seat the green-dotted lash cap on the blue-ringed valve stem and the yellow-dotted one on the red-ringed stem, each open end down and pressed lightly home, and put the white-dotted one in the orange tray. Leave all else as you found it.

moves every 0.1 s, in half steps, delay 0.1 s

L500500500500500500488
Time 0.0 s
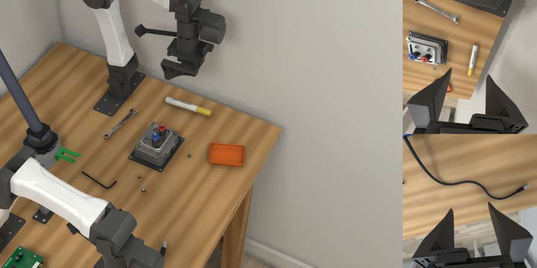C549 R462833430497600502544499590075 L496820584498600500545501589075

L503506490
L507516474500500500489
L516530451
L520542430501500502488
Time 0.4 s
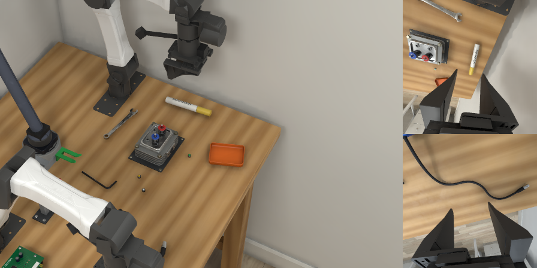C549 R463833430497600502544499590075 L497822580499600499546501589052

L521552415
L520558407
L523560403
L527560402501500502500
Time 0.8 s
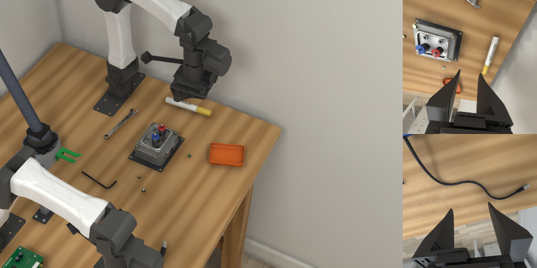C549 R462833430497600502544499590075 L501832564498600500546501589040

L530558399
L531560396
L525562407500498500500
L519564420
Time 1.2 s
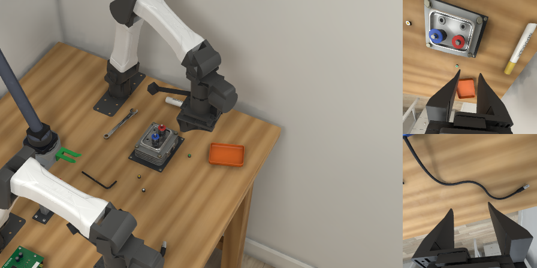C549 R462833430497600502544499590075 L505841548497600501546501589040

L509558445
L502550467498500501500
L499538481
L496532491
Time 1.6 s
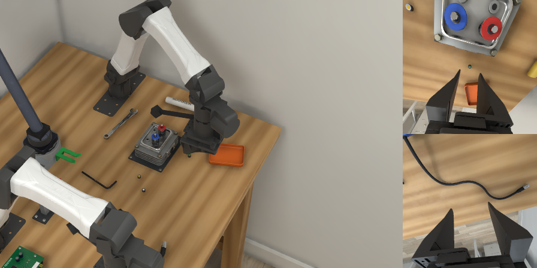C549 R462833430497600502544499590075 L507851540498600500545501589040

L493526498
hold
hold
hold
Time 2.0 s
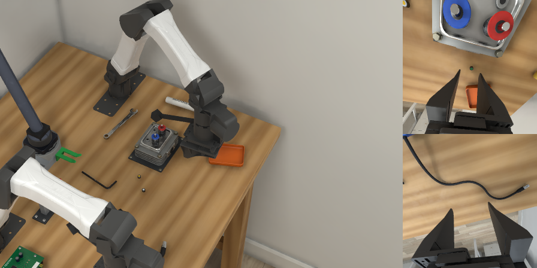C549 R462833430497600502544499590075 L507853539498600500546501589040

hold
L496522501501500504482
L500534504
L498536507
L499530509
L501524508501500502500
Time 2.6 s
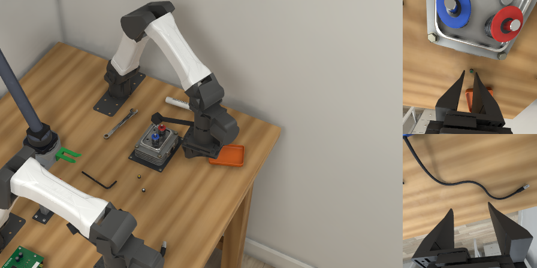C549 R462833430497600502544499590075 L508856539498600500546501589022

L503520507
L500516506
L498512505
hold
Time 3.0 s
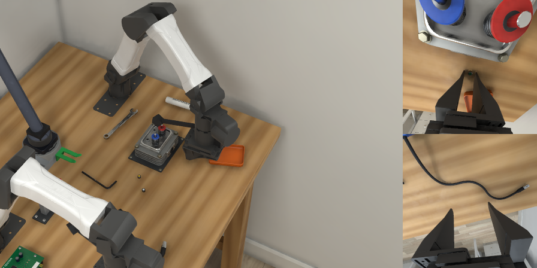C549 R462833430497600502544499590075 L508859540498600500545501589022

hold
hold
L497510503501500502485
hold
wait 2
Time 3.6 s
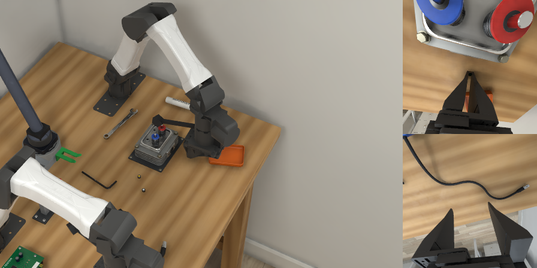C549 R462833430497600502544499590075 L508859540498600500545501589008

hold
L497508503501500504497
L497508503501500504504
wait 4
L496478501
L492446501
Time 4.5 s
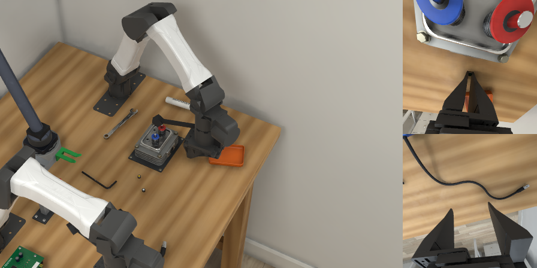C549 R462833430497600502544499590075 L508859540498600500545501589008

L479414495500500500500
L464396490
L446388486
L434396489
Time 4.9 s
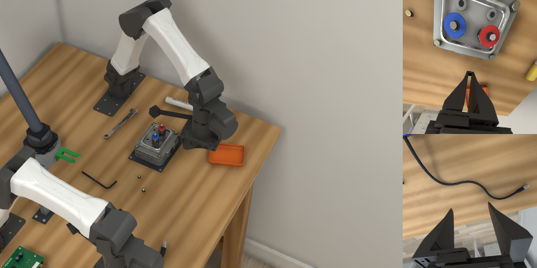C549 R462833430497600502544499590075 L504848541495600503545500589008

L431420494
L435446497
L448472498
L460490502
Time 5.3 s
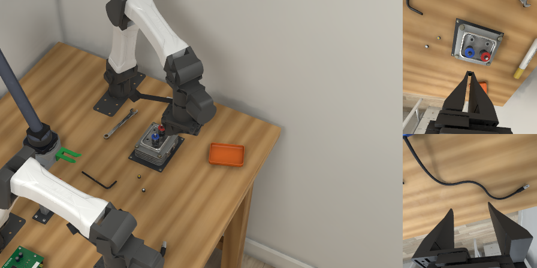C549 R462833430497600502544499590075 L492834539497600501546500589008

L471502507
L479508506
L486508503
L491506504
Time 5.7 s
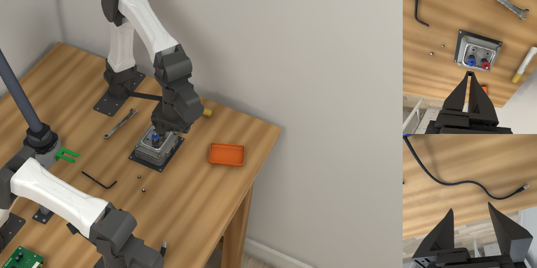C549 R462833430497600502544499590075 L487833540497600501546500589008

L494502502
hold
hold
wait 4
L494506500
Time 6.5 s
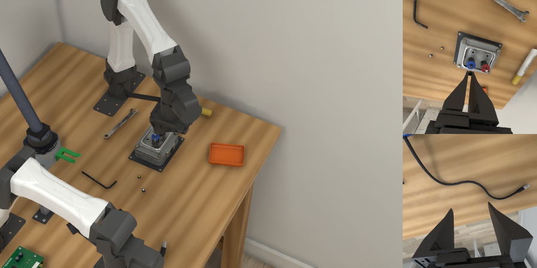C549 R462833430497600502544499590075 L486835540497600502546500589008

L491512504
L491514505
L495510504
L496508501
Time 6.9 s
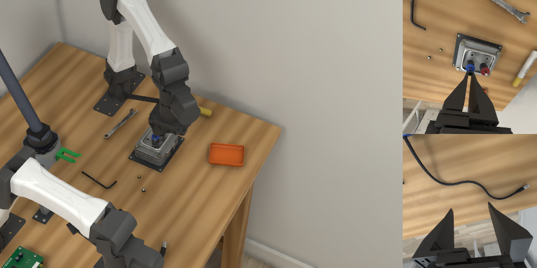C549 R462833430497600502544499590075 L485837541497600502546500589008

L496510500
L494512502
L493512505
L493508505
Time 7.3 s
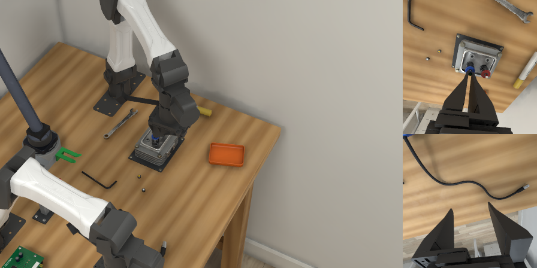C549 R462833430497600502544499590075 L485839541497600501546501589008

L493508505
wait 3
L495504504
L495500504503500501514
L494498502
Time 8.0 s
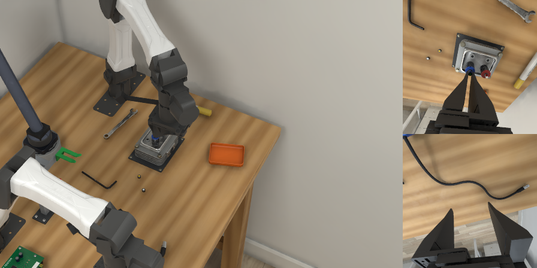C549 R462833430497600502544499590075 L485839541498600500546501589008

hold
hold
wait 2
L497480499500500500503
L495464493500500500506
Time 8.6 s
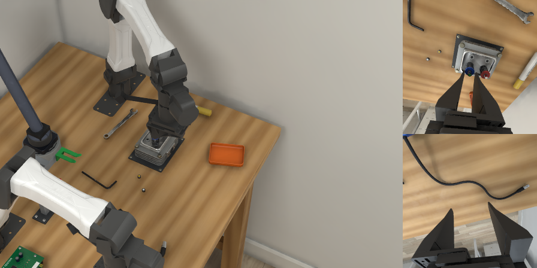C549 R462833430497600502544499590075 L485839542497600501546501589022

L484466463
L472488433498500501504
L462530418
L460564419
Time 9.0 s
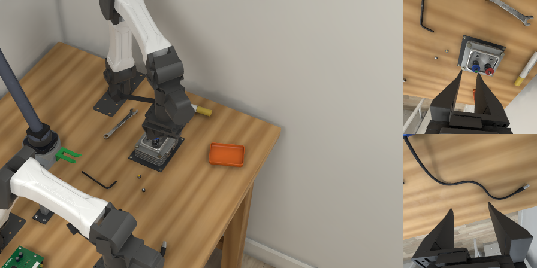C549 R463833430497600502544499590075 L482834536497600500546501589032

L464580433
L472580449
L479570472
L483560489
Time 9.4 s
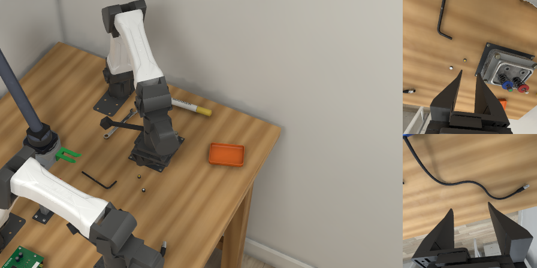C549 R462833430497600502544499590075 L476846524497600499546502589032

L487546501
L490532502
L494522502
L494514502
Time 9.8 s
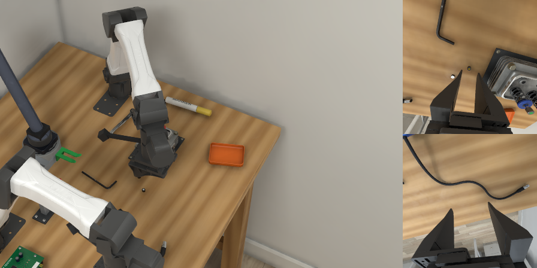C549 R462833430497600502544499590075 L475854522497600499546502589032

hold
hold
hold
L494520500501498504490
L493530498
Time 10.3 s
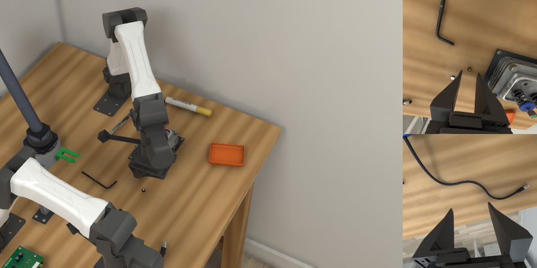C549 R462833430497600502544499590075 L475854522497600499546502589032

L494532500
L494526502
hold
hold
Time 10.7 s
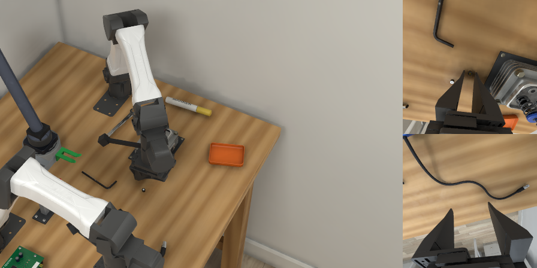C549 R462833430497600502544499590075 L474858522497600499546502589022

L494510502503500501500
hold
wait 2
L496510501503500501485
hold
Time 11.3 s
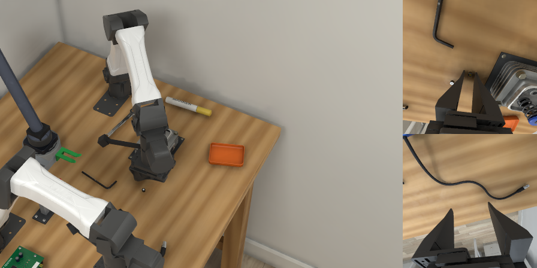C549 R462833430497600502544499590075 L474858521497600499546502589020

hold
hold
L496508501501500502497
hold
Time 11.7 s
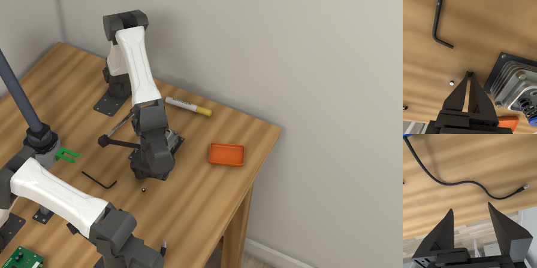C549 R462833430497600502544499590075 L474859522497600499546502589008

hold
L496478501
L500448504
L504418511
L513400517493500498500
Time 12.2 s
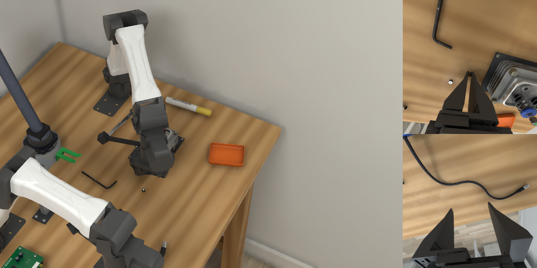C549 R462833430497600502544499590075 L474853524495600503546500589008

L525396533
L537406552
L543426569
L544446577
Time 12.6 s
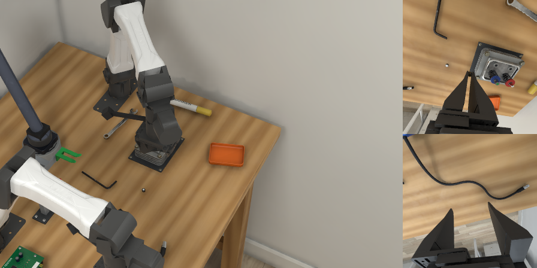C549 R462833430497600502544499590075 L480837533496600500545502589008

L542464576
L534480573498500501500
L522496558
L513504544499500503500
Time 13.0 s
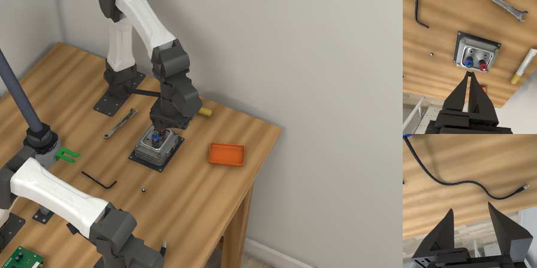C549 R462833430497600502544499590075 L488833544497600498545503589008

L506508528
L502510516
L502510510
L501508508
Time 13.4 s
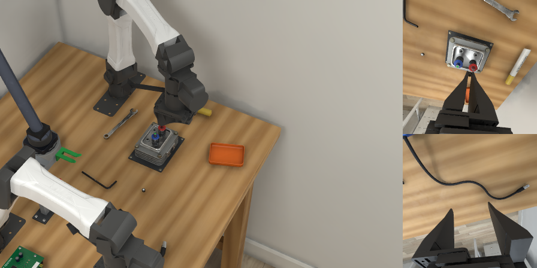C549 R462833430497600502544499590075 L489835548496600499545503589008

hold
hold
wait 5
L497492497494502496500
L496488495492502490500
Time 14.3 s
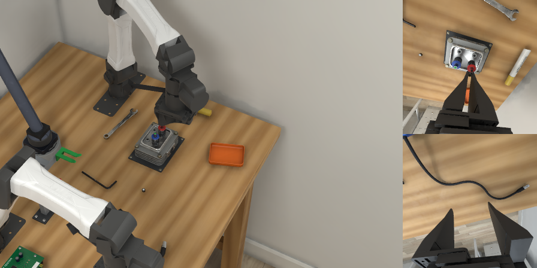C549 R462833430497600502544499590075 L489835549496600499545503589008

L495488493490500485500
L495496493488500481500
L497504497491500482500
L499508503492498486500
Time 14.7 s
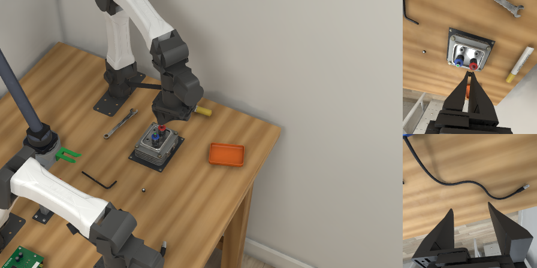C549 R462833430497600502544499590075 L488834547506600493546504589008

L500508506
L498508507
hold
hold
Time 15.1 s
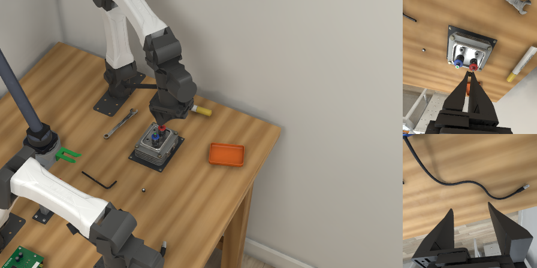C549 R462833430497600502544499590075 L488835548510599491545504589008

L501500502
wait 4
L505504507
L506510511
L507512512
L508510510
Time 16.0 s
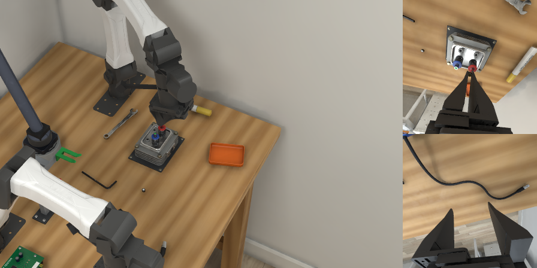C549 R462833430497600502544499590075 L488836549510599491545504589008

L507508506
L502508506
L497512508
L494516511499502498500
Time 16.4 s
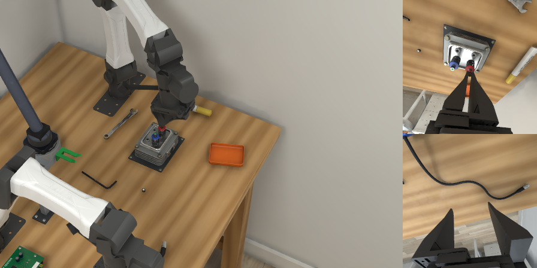C549 R462833430497600502544499590075 L489838550510599490545504589008

hold
hold
L494516511
hold
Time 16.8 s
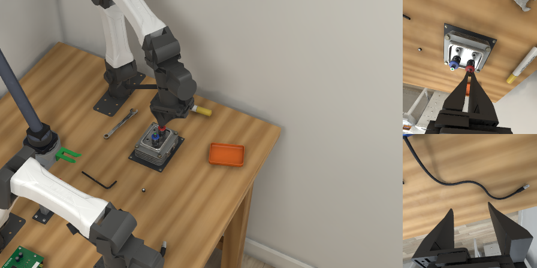C549 R462833430497600502544499590075 L489838550512599488546506589008

hold
hold
L491514510
hold
L489514511
hold
L489516511
hold
hold
L489516511
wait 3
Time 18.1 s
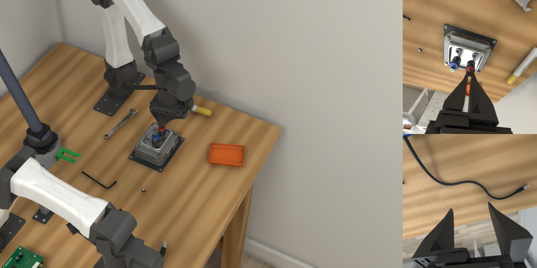C549 R462833430497600502544499590075 L489839550512598487546506589008

hold
L495510510
L499508509
L503508507
L504508505
L506510504
L508512503
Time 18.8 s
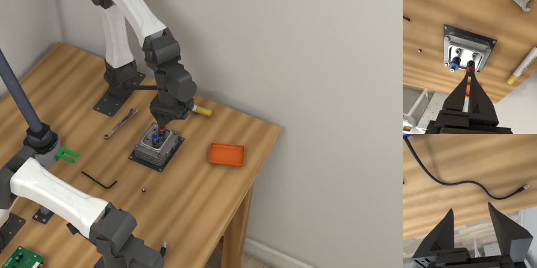C549 R462833430497600502544499590075 L489839550511599488546505589008

hold
L508512503
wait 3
L511510500
L514508497
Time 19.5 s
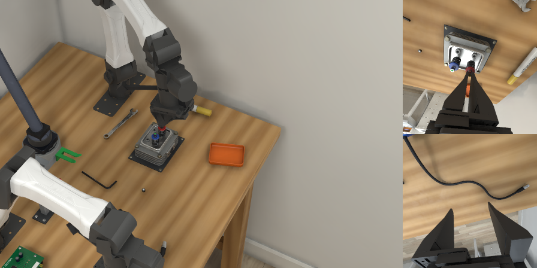C549 R462833430497600502544499590075 L489839550510599488546506589008

L516508496
L518508495
L519510493
hold
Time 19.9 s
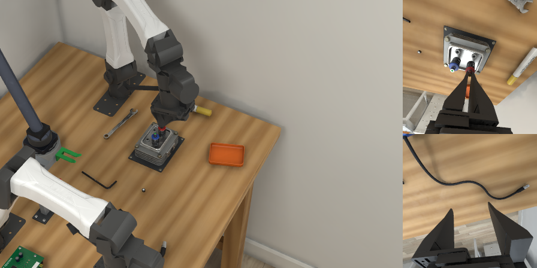C549 R462833430497600502544499590075 L489839550509599490546505589008

L521512492
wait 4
L516504496
L512496498
L512476498
L512458498
L518446495502498493500
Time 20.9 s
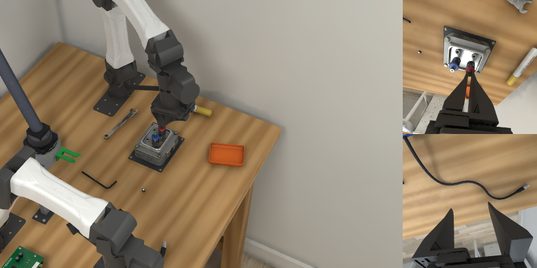C549 R462833430497600502544499590075 L489838550508599490546505589008

L519456495
L513488499502498495500
L505516502503500497500
L500526504
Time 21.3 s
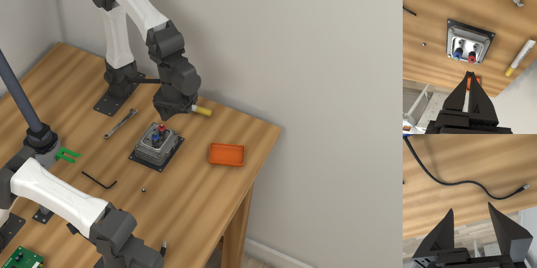C549 R462833430497600502544499590075 L491831549512599490546504589008

L494526507
L491520505504498499500
L493512503
L496506501
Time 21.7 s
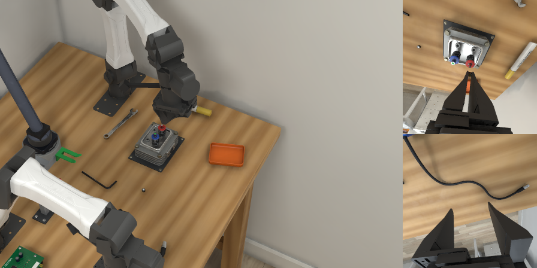C549 R462833430497600502544499590075 L491835549512599492545502589008

hold
L498502501
hold
hold
L501500502499500498500
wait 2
L496506501
L494510502
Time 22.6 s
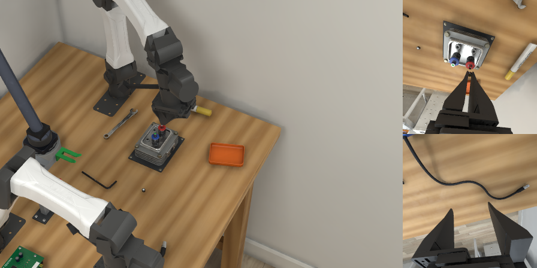C549 R462833430497600502544499590075 L490836549512599492545502589008

L494512502
L496510501
L496508501
L496510501
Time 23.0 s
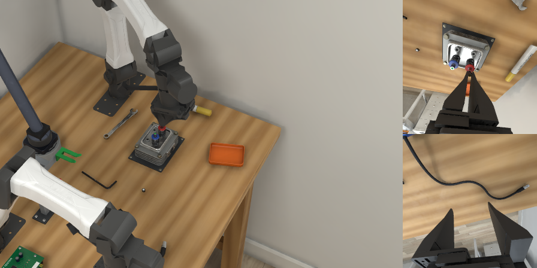C549 R462833430497600502544499590075 L489838549512599492546502589008

L493516505
L490522508
L489522511
hold
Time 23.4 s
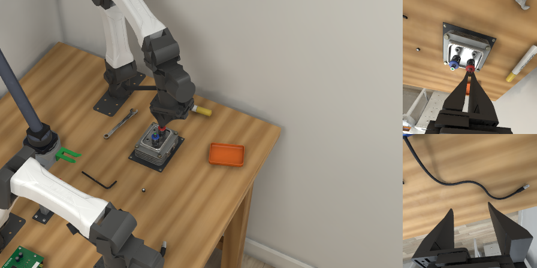C549 R462833430497600502544499590075 L489838549514598490546503589008

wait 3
L487520511
L485518512
L483518513
hold
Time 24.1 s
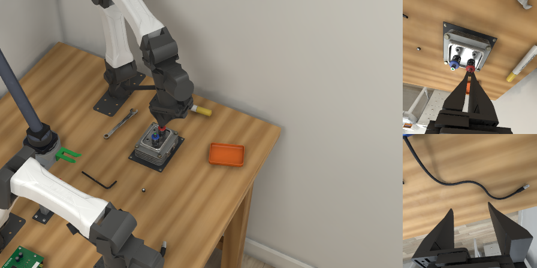C549 R462833430497600502544499590075 L489838549515598489546503589008

L483520513
hold
hold
L486520514
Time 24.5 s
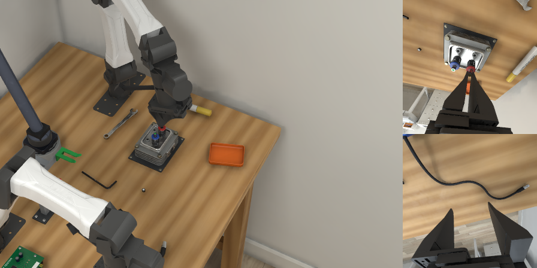C549 R462833430497600502544499590075 L488838549516598488546503589008

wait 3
L489518515
L492518518
L493518520
L493518520
L493520520
L495520521
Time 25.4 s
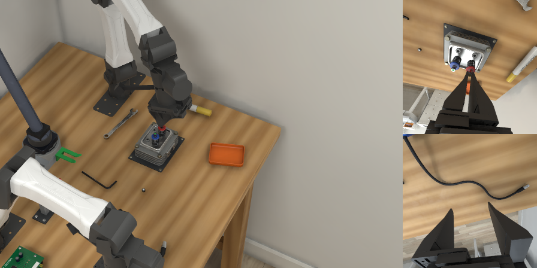C549 R462833430497600502544499590075 L489838550515598488545504589008

L495522521
hold
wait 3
L495520521
L496518523
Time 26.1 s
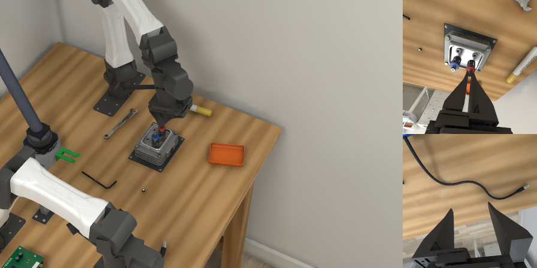C549 R462833430497600502544499590075 L489838550515598488545504589008

hold
L495516521
L496518523
L496520523
hold
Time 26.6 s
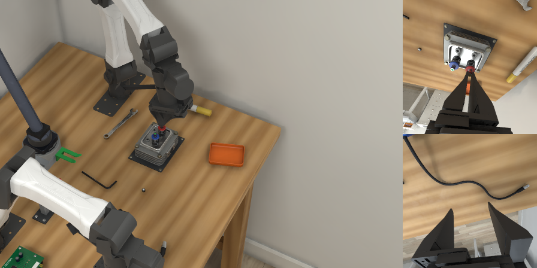C549 R462833430497600502544499590075 L489839550514598487545505589008

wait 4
L498510518
L498502511
L505486507
L511472502
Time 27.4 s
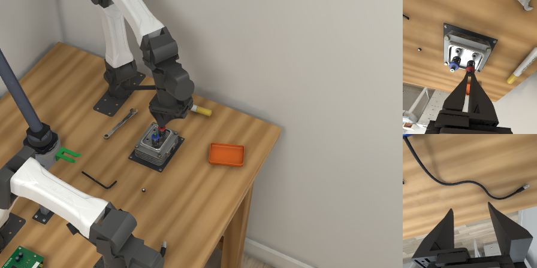C549 R462833430497600502544499590075 L489839550514598488545505589008

L514468497
L513478495
L507494497
L501504502501500497500
